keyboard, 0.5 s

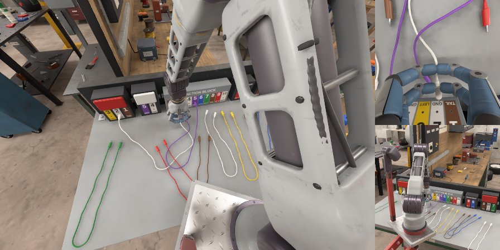R -44 541 412, 0 100 2, -98 0 -20, 0, tips 18 -7 130, 18 5 130, -18 11 129, -18 -10 129. Base. Head 16 55. Camera 594, 0 82 57, 100 0 0

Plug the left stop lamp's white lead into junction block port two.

> d2 f12 w4
